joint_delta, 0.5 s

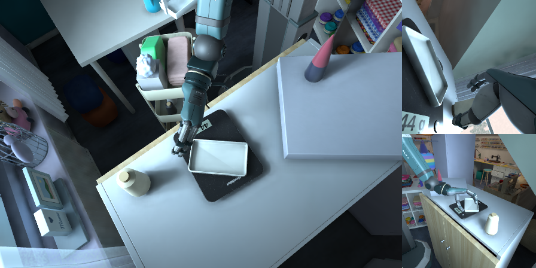R joints -34 55 93 -43 -30, 667 407 1197, 69 10 -72, 41 76 50, 70, tips 15 4 124, 21 89 126, 4 89 125. Torso joints 936. Camera 685 659 1760, -11 -38 -92, -83 54 -12

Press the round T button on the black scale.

R499546475480501499t500500500i500500500
